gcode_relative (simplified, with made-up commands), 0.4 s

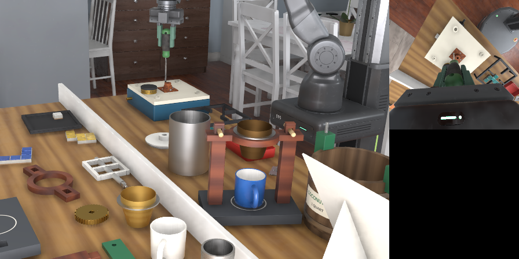R 442 -398 1015, 0 0 -100, -70 71 0, 33. Base. Camera 1314 1323 1403, -47 -81 -34, -87 49 4

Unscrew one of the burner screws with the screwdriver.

G91 G1 X0.2 Y-1.3 Z-0.1 A0.0 B0.0 C-49.8 S23.0
